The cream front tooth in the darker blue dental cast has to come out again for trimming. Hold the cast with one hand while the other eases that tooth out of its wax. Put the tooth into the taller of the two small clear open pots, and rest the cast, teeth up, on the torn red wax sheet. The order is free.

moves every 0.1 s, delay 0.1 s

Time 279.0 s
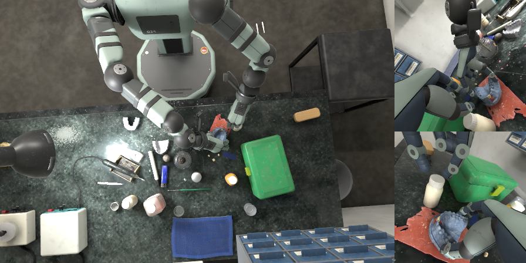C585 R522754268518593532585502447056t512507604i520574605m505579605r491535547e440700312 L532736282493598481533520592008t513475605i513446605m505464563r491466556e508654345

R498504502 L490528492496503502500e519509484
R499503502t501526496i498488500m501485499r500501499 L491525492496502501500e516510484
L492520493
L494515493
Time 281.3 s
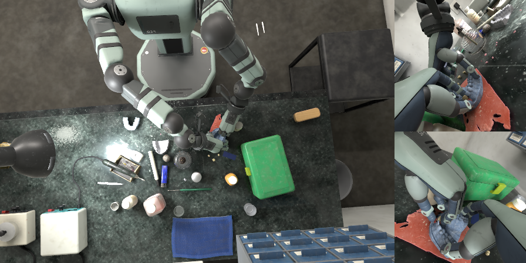C585 R522755268518593532585502447056t512507604i520574606m506579605r491536546e440701312 L527756277491597476535526590002t513472605i513451606m505464563r491466556e515663332

Lt500493498i500503498m500500499
Lt501489497i501506497m500500498r500500498
Lm500500497
Lr500500497
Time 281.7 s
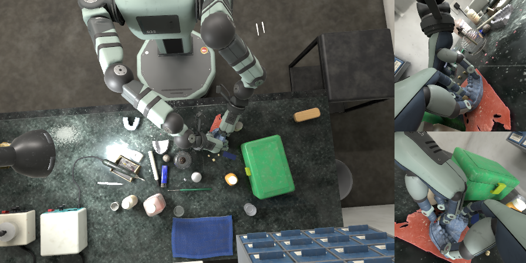C585 R522755268518593532585502447056t512507604i520574606m506579605r491536546e440701312 L527756276491597476536526590001t513471605i514453605m505463561r491466555e515663332

Lm500500497
Lr500500498
Lm500500498r500499498
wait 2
Rt503526496i498487499 L499498500
hold
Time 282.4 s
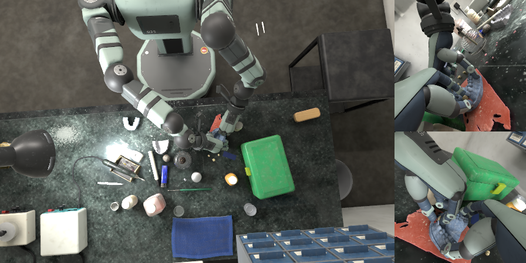C585 R522755268518593532585502447056t512507604i520574606m506579605r491536546e440701312 L527756276491597476535526590001t513471605i514453605m505463558r491465551e515663332

L499497501
L499496501
L499496501
L499497500m500500499
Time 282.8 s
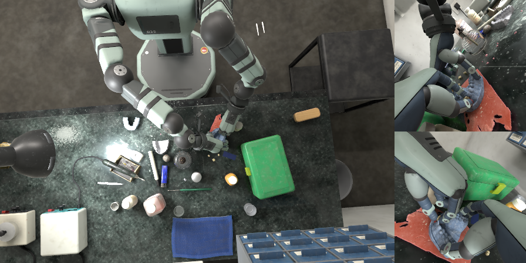C585 R522755268518593532585502447056t512507604i520574605m506578605r491536546e440701312 L527755276491597476535526590000t513469604i514455604m505463557r491465551e515663333

L499496500
L500495501t501493498i500505498r500500499
L500494501i500506498m500499498r500499498
L499493501t502492497i501507497
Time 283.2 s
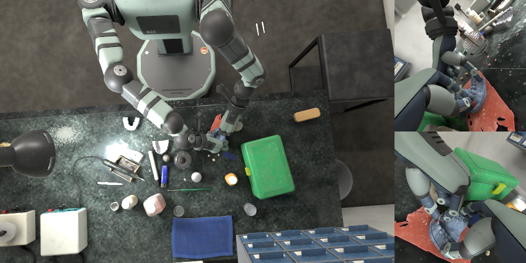C585 R522755268518593532585502447056t513507604i520574605m506578605r491536546e440701312 L527753276491597476536526590000t513467603i514455604m505463557r491465551e515662333

L499492501t502491497i502508497m500500498r500499498
L499493501m500500498
Li501508497r500500498
hold
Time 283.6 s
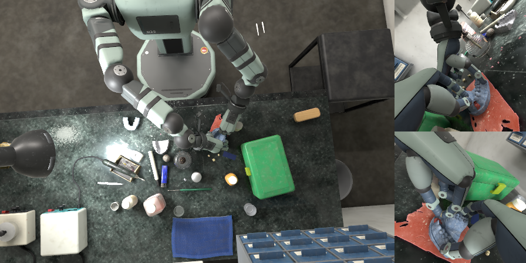C585 R522755268518593532585502447056t513507604i520574605m506578605r491536546e440701312 L527751276491597476535526590000t514466603i515455604m505463554r491464548e514660335

hold
Rt500514499i499494500m501493500
Rt500501500i500500501m500499500
Rt500499500i500501500m500501500
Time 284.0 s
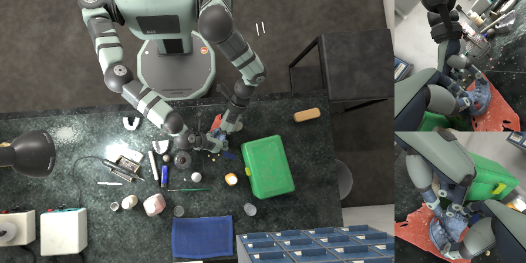C585 R522755268518593532585502447058t512506604i520575606m506579605r491536546e440701312 L527750276491597476535526590000t514466604i514455604m505463553r491464547e514660335

hold
R499500502t501500500i500500499m500501500
Rt500499500i500501500m500501500
Rt500496500i500505500m500505500
Rt500489499i500509500m500509500r500499504
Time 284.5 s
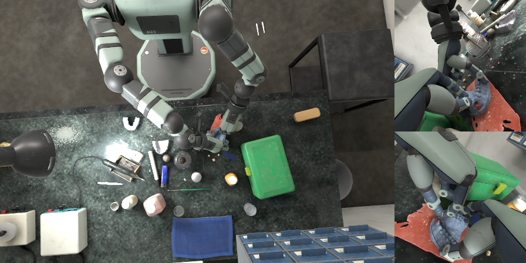C585 R522755268518593532585502447061t513504604i520576605m506581605r491536546e440701312 L527750276491597476535526590000t514466604i514455604m505463553r491464547e514660335

Rt500488500i500509500m500508500r500499505
Rt500493500i500505500
Ri499500500m500501500r500499504
Ri500498500m500499500r500499504
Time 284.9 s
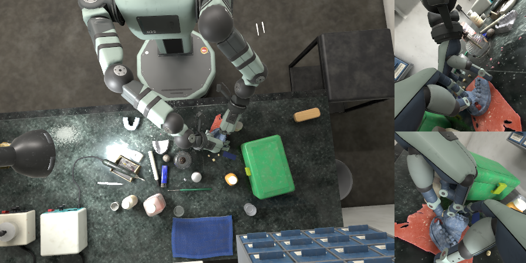C585 R522755268518593532585502447081t513493604i520587605m506590605r491535551e440701312 L527750276491597476535526590000t514466604i514455604m505463553r491464547e514660335

Ri500499500m500498500
Rm500497500r500499502
Rm500497500
R499498501m500497500
R499494501 L500496503
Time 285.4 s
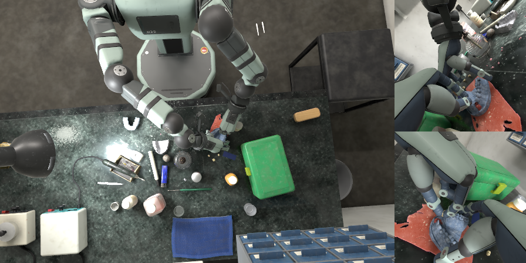C585 R522755268518593532585502447080t513493604i520585605m506587605r492534555e439701312 L527750276491597476535526590000t514466604i514455604m505463553r491464547e514660335

R498487500 L501489505
R495480500 L502482506
R491476502500501500500 L502480506
R482478504500503499500 L502479503
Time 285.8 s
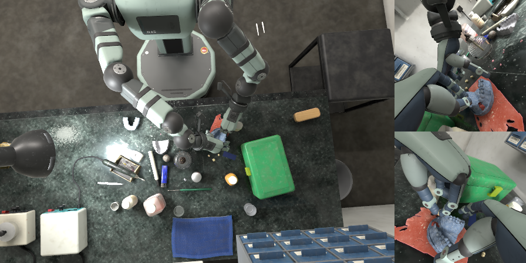C585 R522751268518593532585502447079t513493604i520585605m506585605r492534555e439698313 L528747277491597476535526590000t514466604i514455604m505463553r491464547e513658338

R470484508500505499500e460490491 L502477498499498500500
R462488511500505500500e451492492 L503477486499495500500
R460489512500505500500 L504481470498492500500
R461490512500506500500 L506487458497490500500e496506492
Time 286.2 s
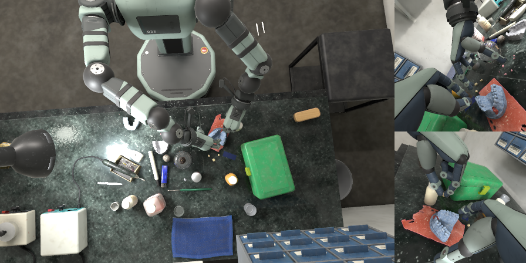C585 R511743271521593531581501442079t513493604i520585605m506585605r492534555e424693310 L529738275491596475532527591000t514466604i514455604m505463553r491464547e511655343

R462490512501506500500 L507490453497488500500e504505492
R463491512501506500500 L509491452496487501500e506507490
R465490512500506500500 L512494453495485501500e502512484
R469492510500505500500 L515498454495484500500
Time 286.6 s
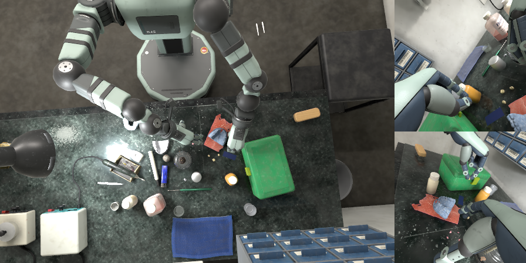C585 R495739275524593529576501435079t513493604i520585605m506585605r492534555e404690311 L533733256496595470517530594000t514466604i514455604m505463553r491464547e511657340

R476494508500503500500 L516499454495484500500
R485496505500502500500 L517501454495483500500
L519502454496483500500
L519503456496485500500
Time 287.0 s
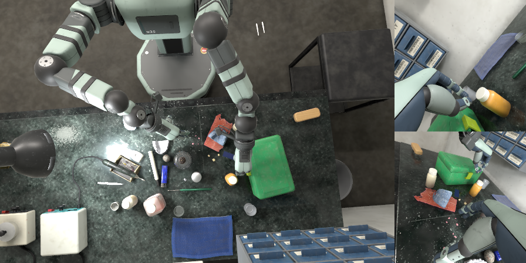C585 R484737278525593527572501431079t513493604i520585605m506585605r492534555e393688314 L540732236503593464495536593000t514466604i514455604m505463553r491464547e511664331

R500500501 L519505459496487500500
L516508465497490500500
L514511470498493500500
L513513474498495499500
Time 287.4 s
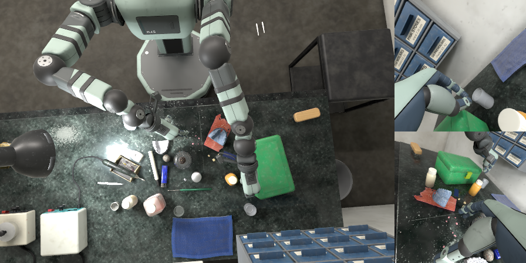C585 R484737278525593527572501430079t513493604i520585605m506585605r492534555e392688315 L547735217510592461477540589000t514466604i514455604m505463553r491464547e515677321

L513514475
L512513477499498500500
L511511480499498500500
L507507487499498500500
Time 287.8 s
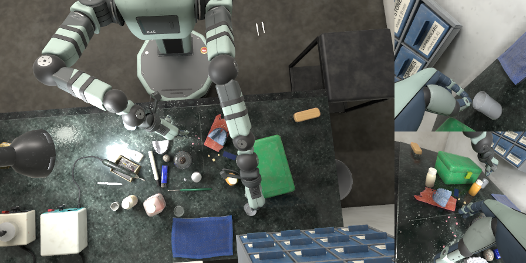C585 R484737278525593527572501430079t513493604i520585605m506585605r492534555e392688315 L553741206513591460473542587000t514466604i514455604m505463553r491464547e523691314

L503503496
hold
hold
hold
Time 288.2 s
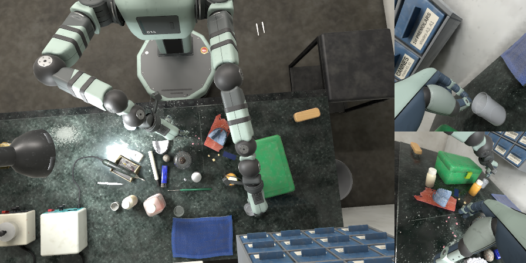C585 R484737278525593527572501430079t513493604i520585605m506585605r492534555e392688315 L555743202513591460471542586000t514466604i514455604m505463553r491464547e527699312

hold
hold
R501500501 L498499503
L498498503t501492497i502509496m500500499
hold
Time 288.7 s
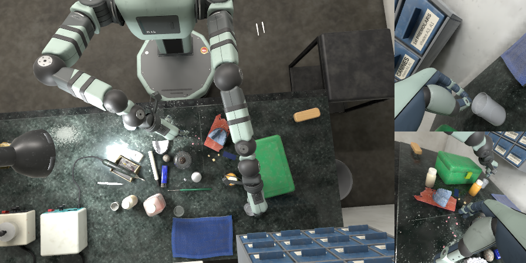C585 R484737278525593527572501430079t513493604i520585605m506585605r492534555e393688315 L555743202513591460471542586000t514466604i514455604m505463553r491464547e526699312

hold
hold
L500504500
L500507498
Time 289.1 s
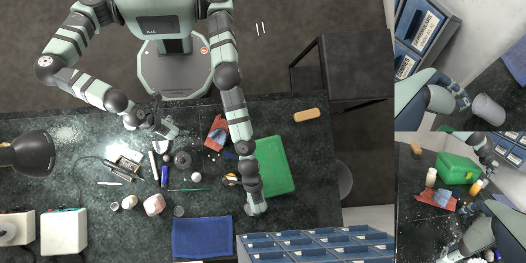C585 R484737278525593527572501430079t513493604i520585605m506585605r492534555e393688314 L554743202513591460471542586000t513467604i515456604m505463553r491464547e526699312

L500509497
L500508499
L500507501
L499505502
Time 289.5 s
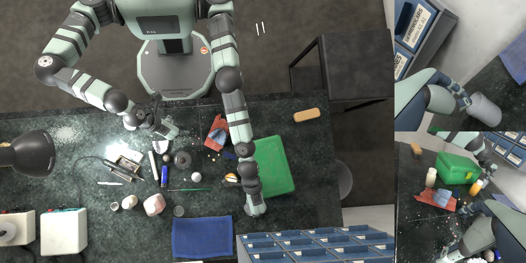C585 R484737278525593527572501430079t513493604i520585605m506585605r492534555e393688314 L555746200513591460471542586000t513467604i515456604m505463553r491464547e528705311

hold
hold
hold
hold
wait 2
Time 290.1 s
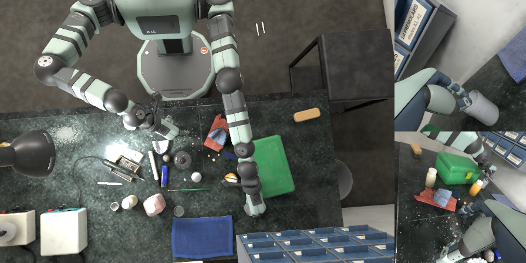C585 R484737278525593527572501430079t513493604i520585605m506585605r492534555e393688314 L555748200513591460471542586000t513467604i515456604m505463553r491464547e529707311

L500499504
hold
L499498503t502491497
hold
Lt502494498i501506498
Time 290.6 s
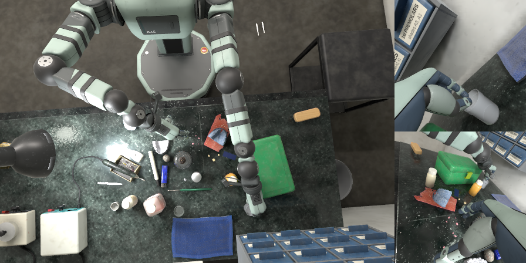C585 R484737278525593527572501430079t513493604i520585605m506585605r492534555e393688314 L555748200513591460471542586000t514467604i515456604m505463553r491464547e528706311

Lt500498499i500502499
Lt499500500i500499500
Lt500501500
Lt500501500i500499500
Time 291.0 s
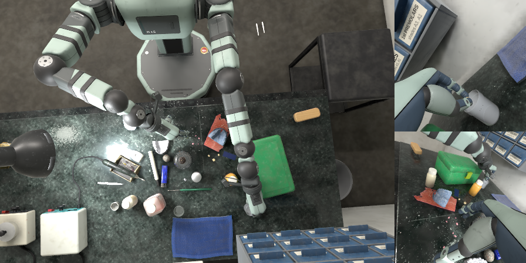C585 R484737278525593527572501430079t513493604i520585605m506585605r492534555e393688314 L555748200513591460471542586000t513468604i515455604m505463552r491464547e528706311

Lt500501500
Lt500501500i500499500
hold
Lt500502500m500500501r500500501
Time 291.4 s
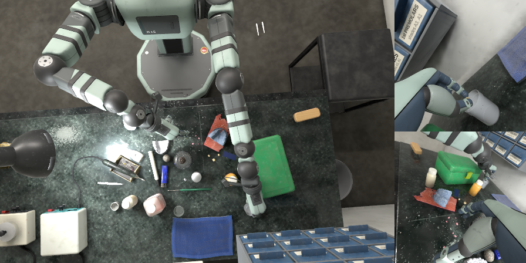C585 R484737278525593527572501430079t513493604i520585605m506585605r492534555e393688314 L555748200513591460471542586000t513469604i515453604m505463552r491464547e528706311

Lt500503500i499497500m500501505r500501504
L499497503i499496501m500502506r500502505
L499496503m500500504r500502506
L499494503t500501501i499498501m500500502
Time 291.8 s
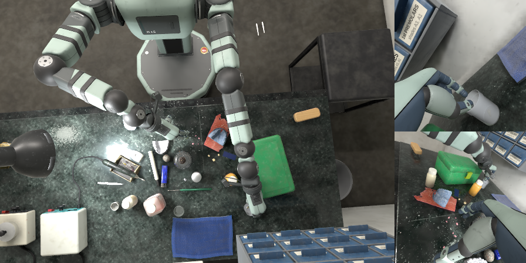C585 R484737278525593527572501430079t513493604i520585605m506585605r492534555e393688314 L555748200513591460471542586002t513472604i514451605m505464557r491465550e528706311

L499487503m500500502r500500503
L499479504m500500502
L497472509m500500502r500500501
L495469514m500500502
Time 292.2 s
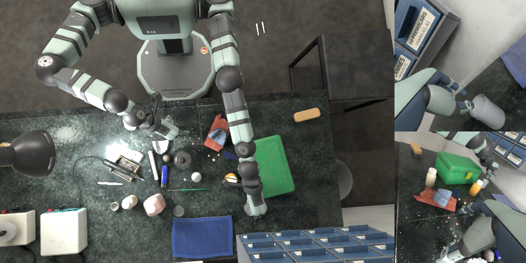C585 R484737278525593527572501430079t513493604i520585605m506585605r492534555e393688314 L555743200513591460471542586004t513473605i513448606m505464559r491466555e528703312

L495471515m500500502
L496477512
L498487507
hold
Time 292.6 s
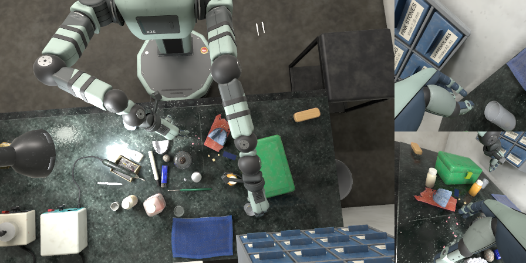C585 R484737278525593527572501430079t513493604i520585605m506585605r492534555e393688314 L553731205513591460471542586004t513473605i513448606m505464562r491467555e524689315

hold
hold
hold
hold
L500499501
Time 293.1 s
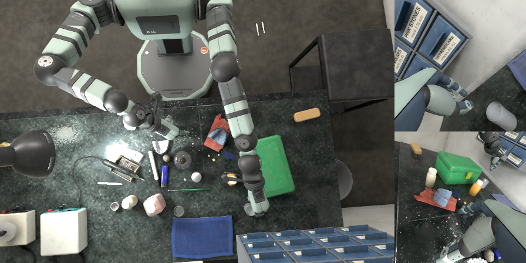C585 R484737278525593527572501430079t513493604i520585605m506585605r492534555e393688314 L553730205513591460471542586004t513473605i513448606m505464562r491467555e523688316

hold
hold
hold
hold
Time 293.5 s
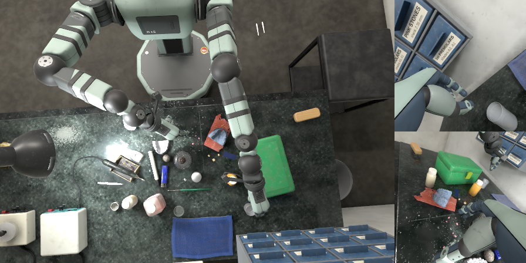C585 R484737278525593527572501430079t513493604i520585605m506585605r492534555e393688314 L553730205513591460471542586004t513473605i513448606m505464562r491467555e523688316

hold
hold
hold
hold
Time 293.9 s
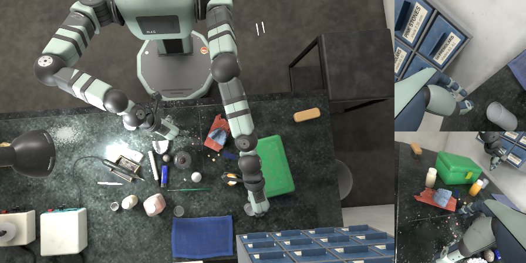C585 R484737278525593527572501430079t513493604i520585605m506585605r492534555e393688314 L553730205513591460471542586004t513473605i513448606m505464562r491467555e523688316

hold
hold
hold
hold
